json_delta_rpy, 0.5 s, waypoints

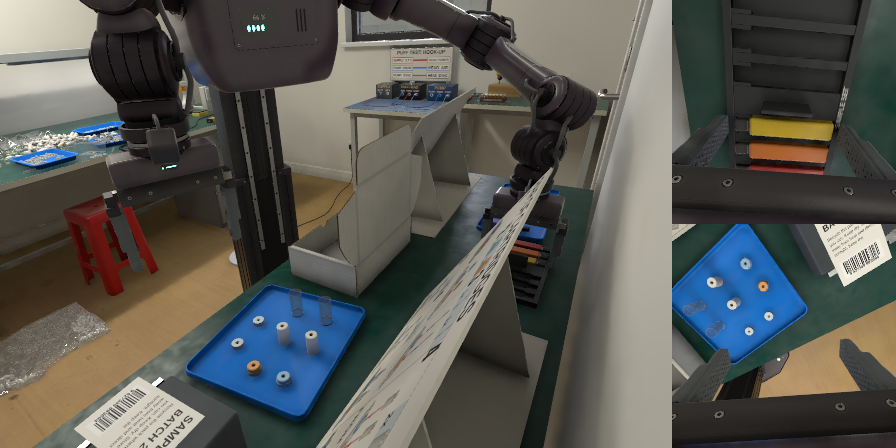R 360 -259 1004, 0 0 -100, 0 -100 0, 110. L 457 305 825, 0 -1 -100, -92 -39 0, 110. Base. Camera 816 -311 1232, -77 45 -46, 53 84 -6

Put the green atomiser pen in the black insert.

{"right": {"position": {"x": 0.1, "y": -0.2, "z": -0.1}, "rotation": {"roll": 0.0, "pitch": -0.1, "yaw": 0.0}}, "left": {"position": {"x": -28.2, "y": 41.6, "z": 33.2}, "rotation": {"roll": 0.2, "pitch": -0.1, "yaw": 29.3}}}
